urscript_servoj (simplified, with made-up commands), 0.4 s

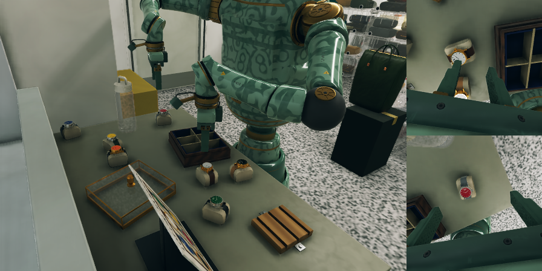R joints 110 59 -114 131 -121 91 -119, 367 -242 176, -1 0 -100, -28 -96 1, 110. L joints 66 44 -73 120 107 -118 80, 397 171 117, 0 -1 -100, -53 -85 1, 41. Torso joints 313. Base. Camera 782 761 539, -47 -73 -49, -85 52 3
right: servoj([1.9135, 1.0342, -1.9842, 2.2919, -2.1163, 1.5848, -2.0828])
right: rq_move(0)
left: servoj([1.1463, 0.7612, -1.2751, 2.0967, 1.8623, -2.0524, 1.3908])
left: rq_move(160)
set_torso([0.313])
set_base([0.000, 0.000, 0.0000])

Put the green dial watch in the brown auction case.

left: servoj([1.0571, 0.9577, -1.1228, 1.9811, 1.8365, -1.9611, 0.7434])
set_base([0.000, 0.000, -0.0003])
